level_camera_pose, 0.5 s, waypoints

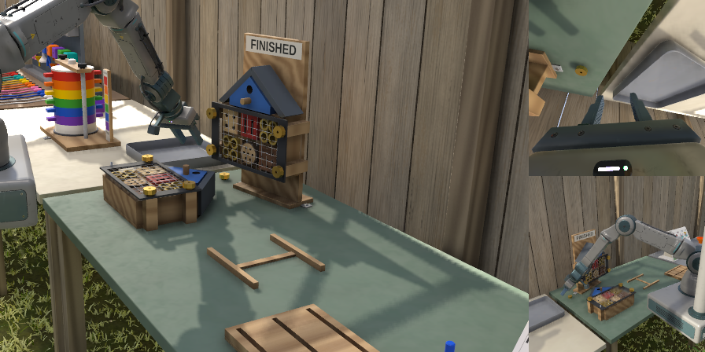R -196 488 1874, 34 78 53, -88 7 47, 47. Base. Camera 597, 1 30 95, 100 -3 0
R451622719534578553412507547047 B500500500

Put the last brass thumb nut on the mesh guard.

R457615713540584537431501573047
